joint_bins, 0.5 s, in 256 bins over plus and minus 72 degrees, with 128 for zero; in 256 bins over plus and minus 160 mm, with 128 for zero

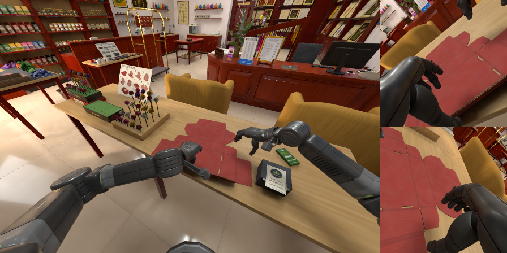R joints 46 57 -41 107 68 -58 2, 511 -244 936, 12 8 -99, 81 56 14, 73, tips 15 3 125, 21 91 125, 4 90 125, -13 91 122, -28 93 108. L joints 56 27 -69 124 20 -82 57, 432 -9 930, 22 -10 -97, -88 41 -24, 74, tips 16 2 124, 18 -101 125, 4 -72 121, -12 -54 110, -21 -43 92. Torso joints 298. Base. Head 2 38. Camera 96 1 1399, 77 2 -64, 3 -100 0

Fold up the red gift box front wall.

128 128 128 128 128 128 128 193 128 128 128 128 128 128 128 128 128 128 128 128 128 128 128 128 128 128 128 128 128 128 255 129 129 128 129 127 128 128 122 127 131 114 127 125 100 124 128 128 128 128 128 128
